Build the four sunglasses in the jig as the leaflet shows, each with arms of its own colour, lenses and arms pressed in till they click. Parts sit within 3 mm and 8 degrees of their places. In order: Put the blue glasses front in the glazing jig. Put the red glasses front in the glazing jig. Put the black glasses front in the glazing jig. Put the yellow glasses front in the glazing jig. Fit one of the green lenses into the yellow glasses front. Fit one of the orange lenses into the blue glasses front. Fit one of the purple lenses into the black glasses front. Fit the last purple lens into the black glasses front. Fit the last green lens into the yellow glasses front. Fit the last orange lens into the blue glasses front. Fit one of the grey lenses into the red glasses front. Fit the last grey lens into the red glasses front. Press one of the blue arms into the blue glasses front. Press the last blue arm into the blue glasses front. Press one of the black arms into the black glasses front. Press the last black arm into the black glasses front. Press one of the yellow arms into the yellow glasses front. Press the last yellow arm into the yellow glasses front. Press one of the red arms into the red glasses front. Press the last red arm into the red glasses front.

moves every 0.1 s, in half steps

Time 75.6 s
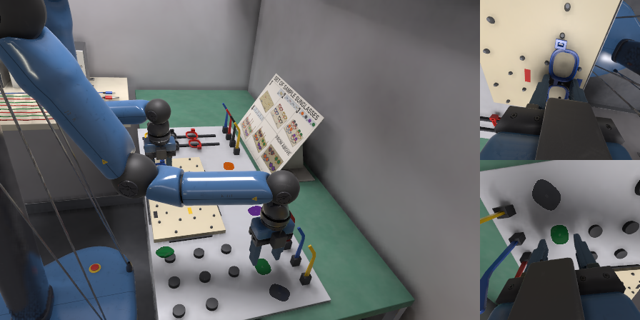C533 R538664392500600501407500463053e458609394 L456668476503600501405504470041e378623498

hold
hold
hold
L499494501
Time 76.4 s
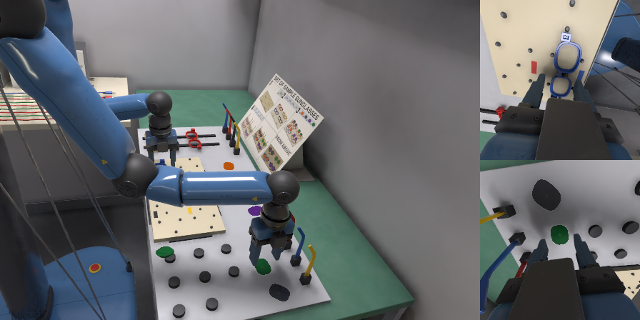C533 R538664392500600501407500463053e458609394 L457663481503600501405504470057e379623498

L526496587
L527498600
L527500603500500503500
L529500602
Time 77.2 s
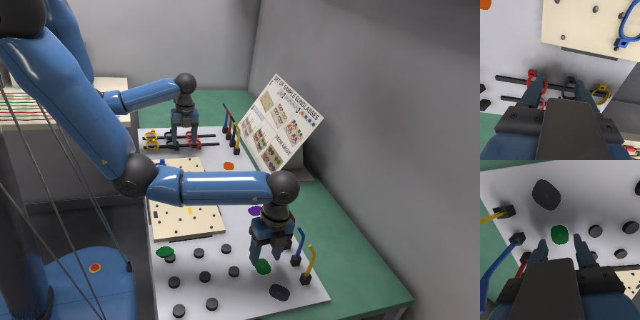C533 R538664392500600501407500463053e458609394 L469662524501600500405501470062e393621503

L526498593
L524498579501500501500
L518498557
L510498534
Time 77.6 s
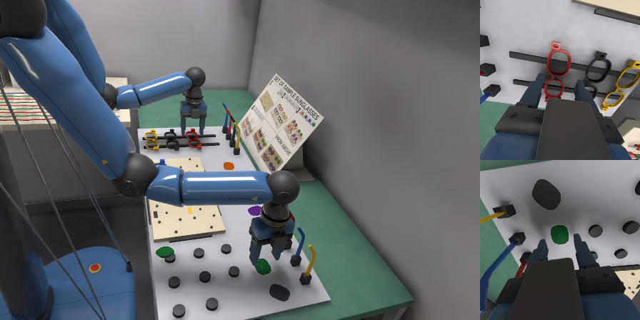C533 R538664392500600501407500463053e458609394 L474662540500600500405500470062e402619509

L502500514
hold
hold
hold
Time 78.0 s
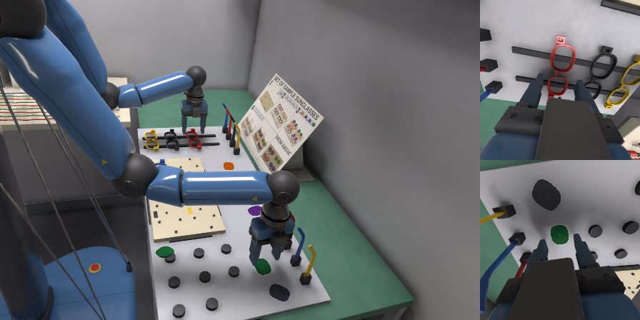C533 R538664392500600501407500463053e458609394 L474662543500600500405500470062e403618510

hold
L503518497
L505534493
L503536494
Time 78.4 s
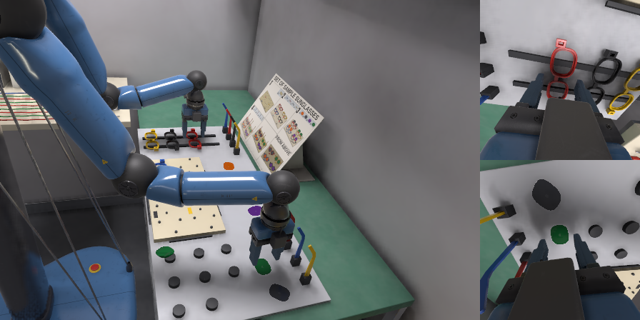C533 R538664392500600501407500463053e458609394 L475667542500600500405500470062e403618510

L501528499
L500516500
hold
hold
L497500500500500500460
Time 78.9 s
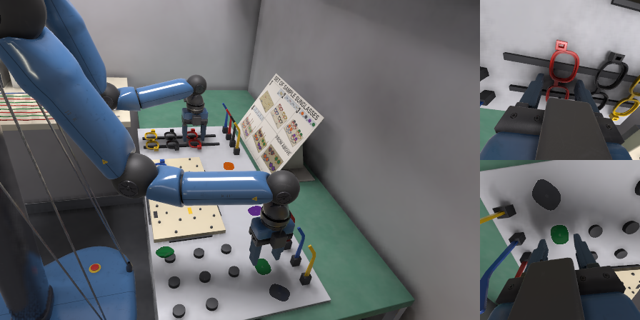C533 R538664392500600501407500463053e458609394 L475670542500600500405500470062e402619509

L499500499500500500460
L500498500500500500460
hold
L500500500500500500460
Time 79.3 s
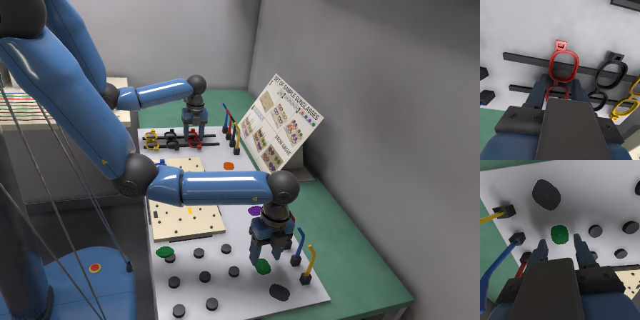C533 R538664392500600501407500463053e458609394 L475670542500600500405500470042e402619509

L500500500500500500460
L500500500500500500490
L500500500499500501490
L500500500499500501490
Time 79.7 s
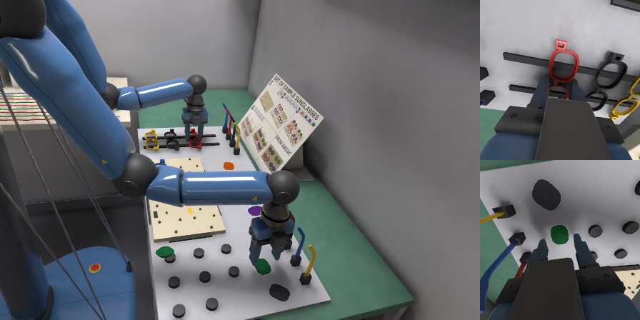C533 R538664392500600501407500463053e458609394 L475670542500600500405500470040e403619509

hold
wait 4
L500480497
L499460490
L501466466
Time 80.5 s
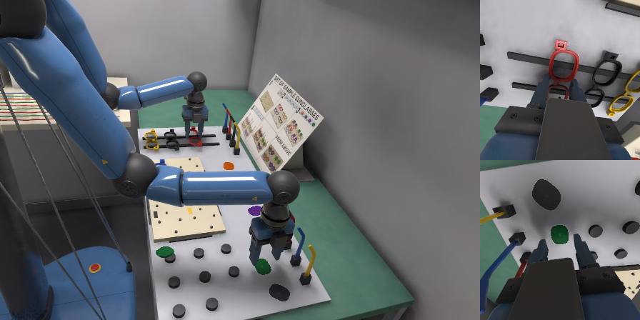C533 R538664392500600501407500463053e458609394 L475665541500600500405500470040e403619509

L504484436
L506494412
L507498398
L508502394
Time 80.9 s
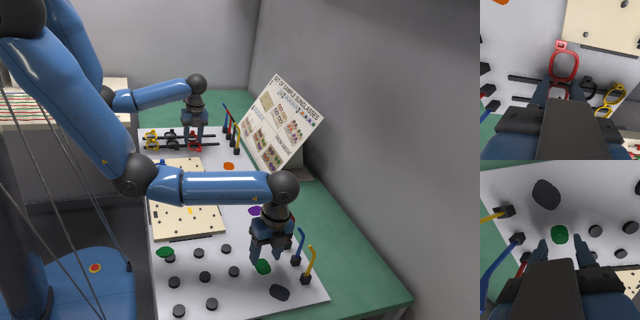C533 R538664392500600501407500463053e458609394 L476663523500600500405500470040e400620504

L508502394
L507502393
L508502394
L507502401
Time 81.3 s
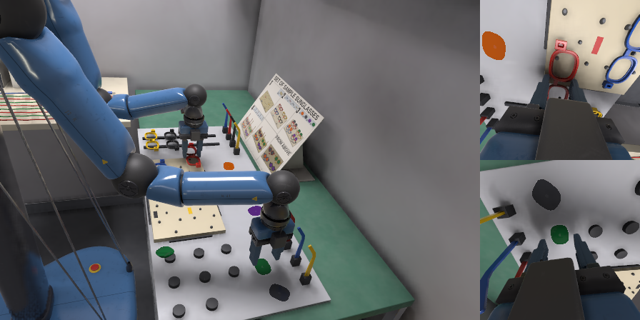C533 R538664392500600500407500463053e458609394 L478664500499600500405500470040e400620499

L506500412
L507500434
L504500458
L501500480
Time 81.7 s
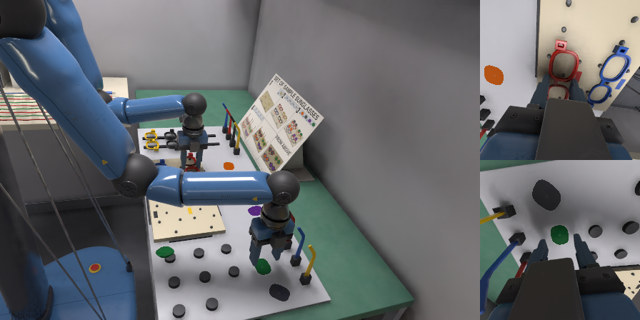C533 R538664392500600501407500463053e458609394 L479664486499600500405500470040e401620495

hold
L500500500
hold
hold
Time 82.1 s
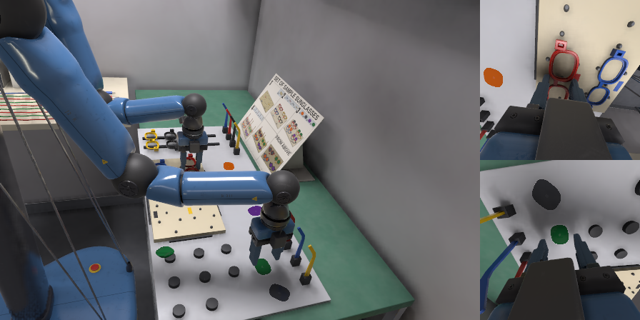C533 R538664392500600501407500463053e458609394 L479664484500600500405499470040e402620495

L500508497
L500518497
L501520499
L500516500
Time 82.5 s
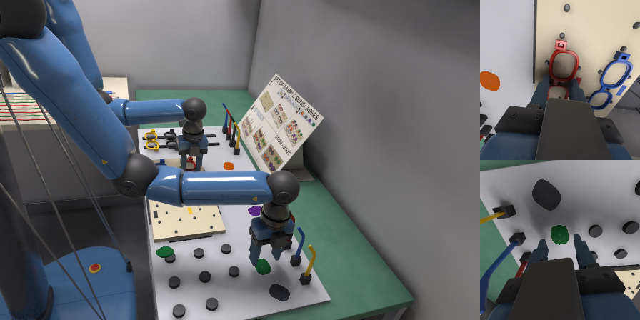C533 R538664392500600501407500463053e458609394 L480668484499600500405499470040e401620495

L500510500
hold
hold
hold
L500500500500500500500
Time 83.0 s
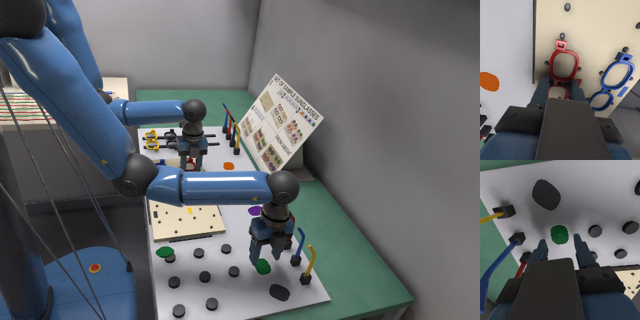C533 R538664392500600501407500463053e458609394 L480668484500600501405500470040e401620495

hold
hold
hold
L500500500500500500518
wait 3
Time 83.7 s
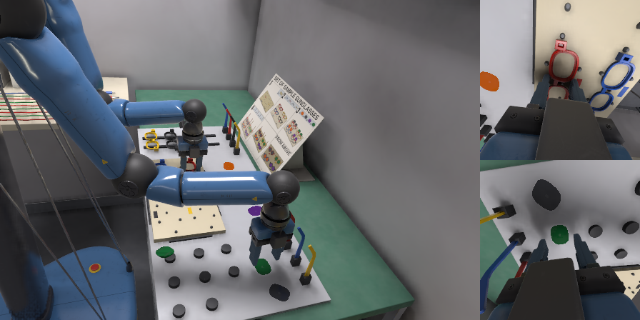C533 R538664392500600501407500463053e458609394 L480668484499600501405500470040e401620495

hold
hold
L500492503
L498472504497502500500
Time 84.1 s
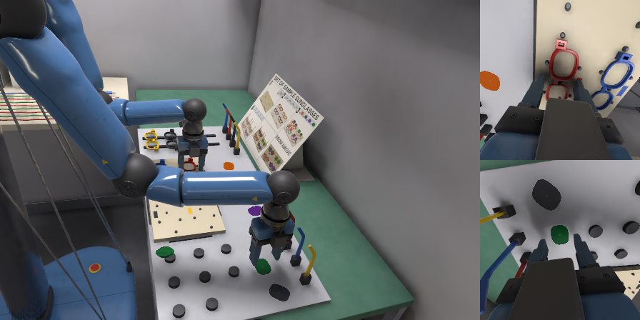C533 R538664392500600501407500463053e458609394 L480667484499600501405500470058e401620495

L491462514
L479472539
L466488564500498500504
L459496585
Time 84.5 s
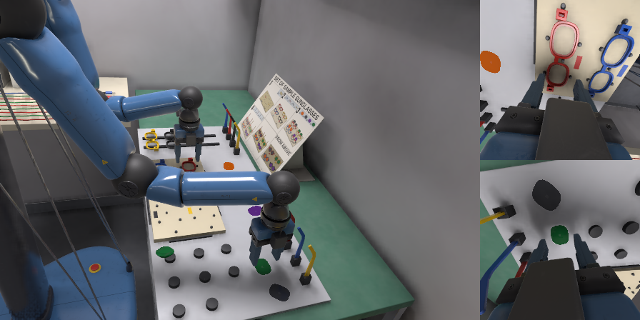C533 R538664392500600501407500463053e458609394 L474662494500600500405500470058e398621497

L454498595
L453500596
L453500596
L453500596
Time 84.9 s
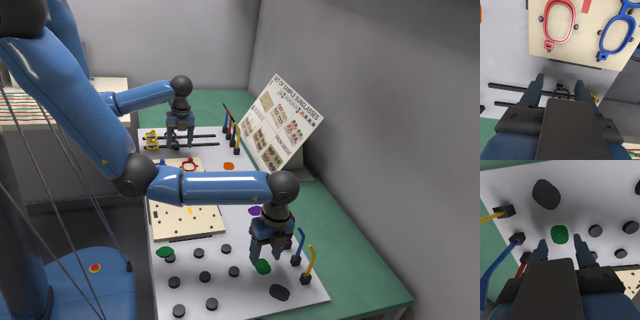C533 R538664392500600501407500463053e458609394 L464662516500600499405500470062e389622500

L454500595
L457500589
L462500576
L472500556
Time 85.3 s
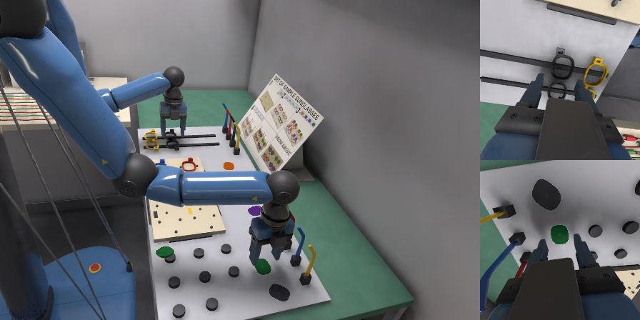C533 R538664392500600501407500463053e458609394 L455662534500600499405500470062e385622501

L485500533
L494500514
hold
hold
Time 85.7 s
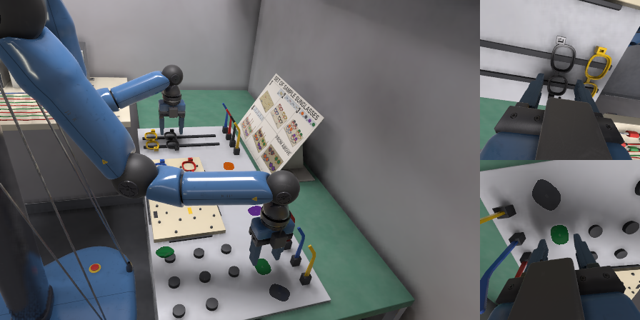C533 R538664392500600501407500463053e458609394 L454662537500600500405500470062e385622502

hold
hold
L501518499
L503536494
L502538496
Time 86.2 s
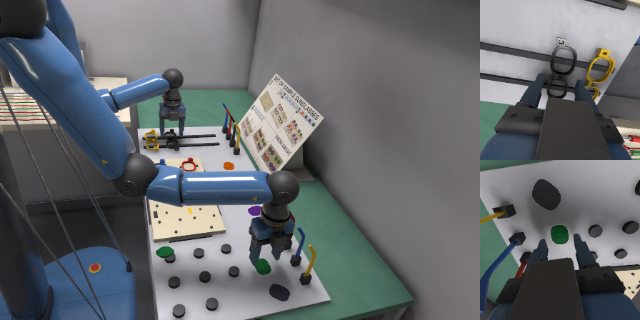C533 R538664392500600501407500463053e458609394 L454666536500600500405500470062e384623501

L501528499
L500516500
hold
hold
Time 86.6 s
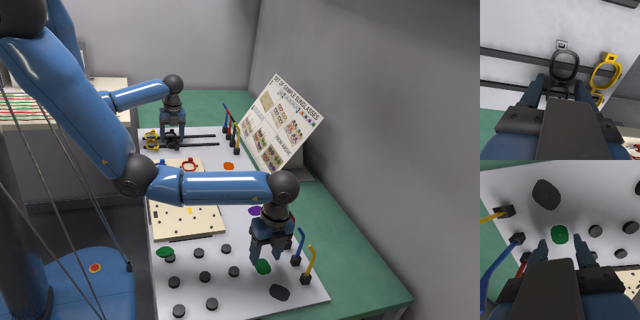C533 R538664392500600501407500463053e458609394 L454670536500600500405500470062e383623501

L500498500500500500460
L500500500500500500460
L500500500500500500460
L497500500500500500460
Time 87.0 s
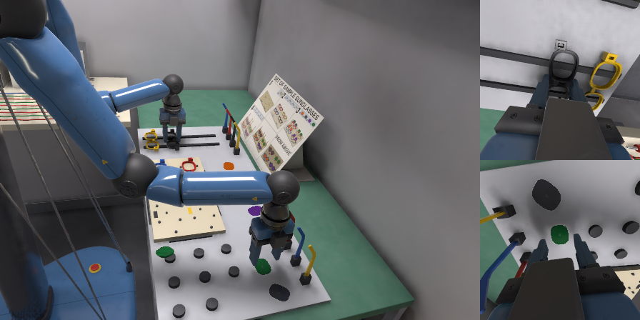C533 R538664392500600501407500463053e458609394 L454670536500600500405500470041e383623501

L497498500500500500460
L500498500500500500490
L500500500500500500490
L500500500500500500490
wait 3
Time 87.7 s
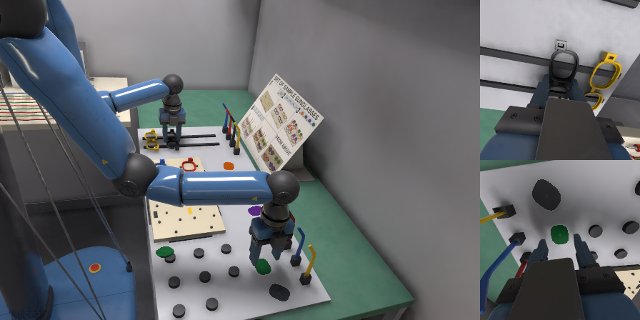C533 R538664392500600501407500463053e458609394 L454670536500600500405500470040e383623501

hold
L500478497
L502458490
L506464465
